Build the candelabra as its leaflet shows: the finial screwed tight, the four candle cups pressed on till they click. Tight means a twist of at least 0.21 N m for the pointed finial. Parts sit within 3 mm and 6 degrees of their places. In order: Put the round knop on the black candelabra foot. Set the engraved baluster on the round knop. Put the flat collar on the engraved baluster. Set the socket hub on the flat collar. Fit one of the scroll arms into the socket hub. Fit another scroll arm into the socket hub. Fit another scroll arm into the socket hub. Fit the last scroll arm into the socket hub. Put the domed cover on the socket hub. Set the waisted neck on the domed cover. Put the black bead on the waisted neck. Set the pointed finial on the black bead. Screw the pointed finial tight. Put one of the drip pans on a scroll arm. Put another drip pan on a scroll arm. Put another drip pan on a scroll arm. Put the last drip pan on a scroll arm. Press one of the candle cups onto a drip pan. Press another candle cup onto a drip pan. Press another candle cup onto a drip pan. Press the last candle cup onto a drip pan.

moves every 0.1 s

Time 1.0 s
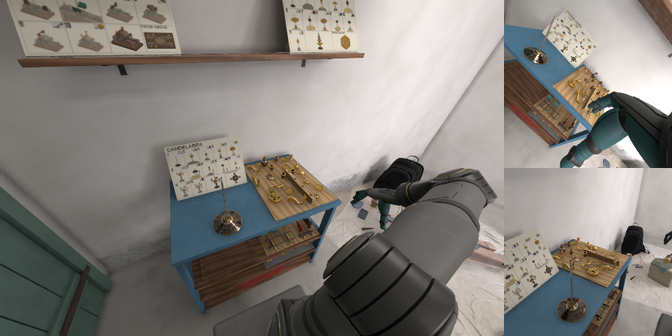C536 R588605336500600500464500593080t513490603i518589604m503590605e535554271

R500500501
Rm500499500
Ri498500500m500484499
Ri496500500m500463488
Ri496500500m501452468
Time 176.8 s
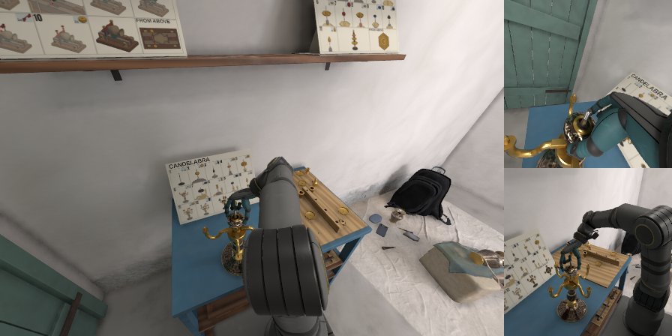C537 R486618338482590461409500542036t513506605i513570605m506538553e509555274

R500530501e518497509
R500523501
R500514501
hold
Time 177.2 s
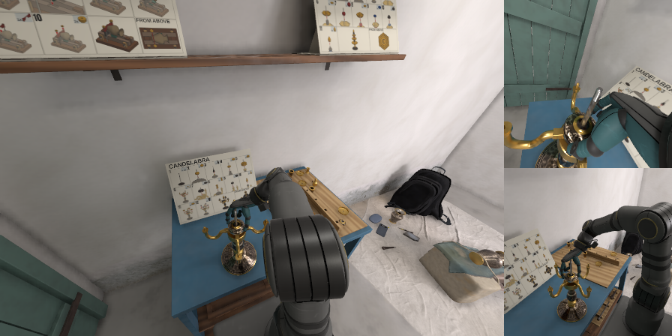C537 R486626338482590461409500542036t513506605i513570605m506538553e515554277

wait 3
Rt500507500i500493500
Rt499500500i499500500
Rt500499500i500501500
Rt500498500i500502500
Rt500498500i501502500
Rt500497500i500503500
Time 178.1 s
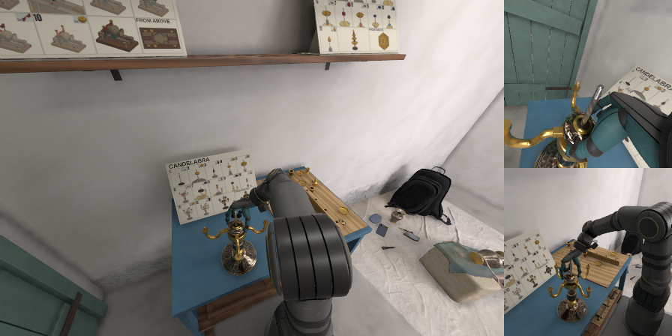C537 R486626338483591461409500542040t514503605i513573606m506538553e515554277

Rt499494500i500508500m500499503
Rt499495500m500500505
hold
Rm499500505
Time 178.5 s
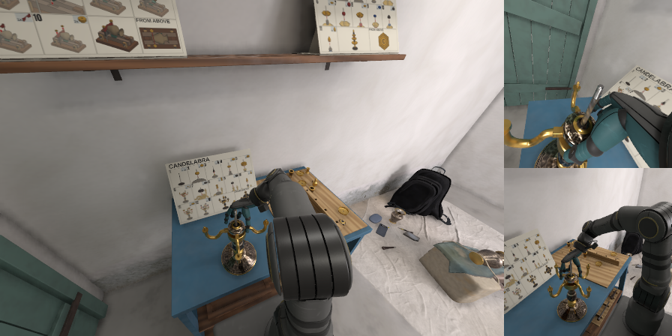C537 R486626338482591461409500542049t513498605i513580606m506538558e515554277

R503490506m499499504
R507473515m500499504
R509462524500502500500
R507466532500506500500e562501515
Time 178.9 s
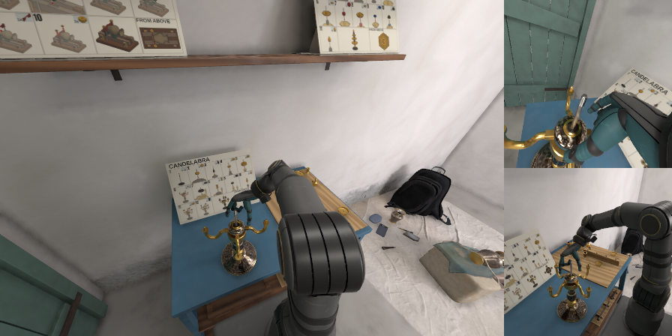C537 R488619342483590461409501542048t513498605i513580606m505537562e519553278

R504477537500511501500
R499491545499516501500
R493505554499520501500
R487515561499523501500
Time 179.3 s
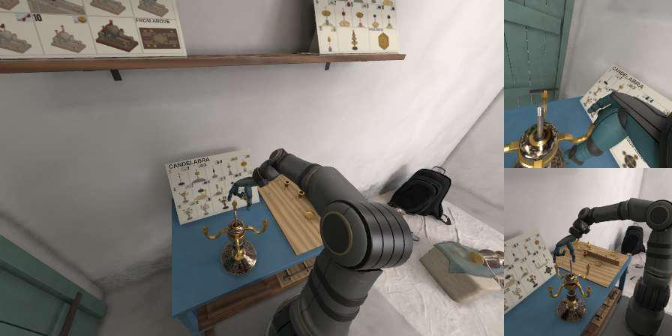C537 R487616356476590464417500556048t513498605i513580606m506537562e538556285

R484521564499525501500
R483526564499526501500
R484530562500526501500
R485538555500526501500
